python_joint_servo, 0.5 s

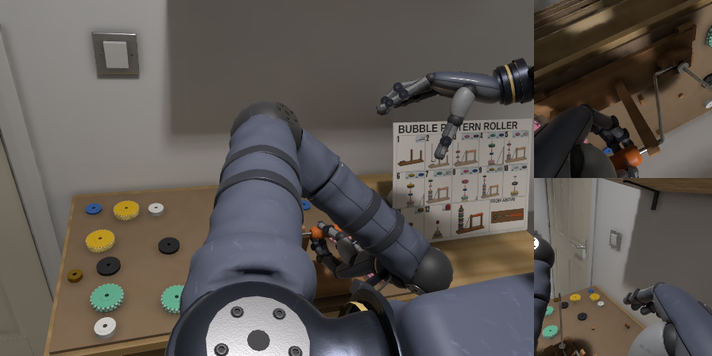R joints 80 46 -57 107 104 -58 22, 493 -41 387, -20 53 -83, 70 67 26, 96, tips 15 -12 123, 21 106 124, 4 106 125, -13 107 122, -28 104 102. L joints 92 -1 -122 108 48 -107 -34, 488 63 154, 86 50 7, -5 -5 100, 16, tips 16 -32 124, 24 -64 125, 7 -61 124, -10 -43 56, -22 -42 51. Torso joints 707. Base. Camera -63 250 670, 81 -10 -58, -4 -99 11
right.servo_j([1.394, 0.801, -0.994, 1.873, 1.808, -1.016, 0.386])
right.gripper.move(0.096)
right.move_thumb(0.015, -0.012, 0.123)
right.move_index(0.021, 0.106, 0.124)
right.move_middle(0.004, 0.106, 0.125)
right.move_ring(-0.013, 0.107, 0.122)
right.move_little(-0.028, 0.104, 0.102)
left.servo_j([1.601, -0.021, -2.129, 1.889, 0.842, -1.865, -0.599])
left.gripper.move(0.016)
left.move_thumb(0.016, -0.032, 0.124)
left.move_index(0.024, -0.064, 0.125)
left.move_middle(0.007, -0.061, 0.124)
left.move_ring(-0.010, -0.043, 0.056)
left.move_little(-0.022, -0.042, 0.051)
torso.move(0.707)
base.move(0.000, 0.000, 0.000)

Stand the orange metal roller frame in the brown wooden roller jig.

right.servo_j([1.394, 0.802, -0.993, 1.874, 1.808, -1.015, 0.386])
left.servo_j([1.589, -0.013, -2.148, 1.899, 0.828, -1.863, -0.585])
left.gripper.move(0.001)
left.move_thumb(0.018, -0.067, 0.107)
left.move_index(0.021, -0.045, 0.117)
left.move_middle(0.005, -0.045, 0.115)
left.move_ring(-0.010, -0.044, 0.055)
left.move_little(-0.021, -0.041, 0.051)
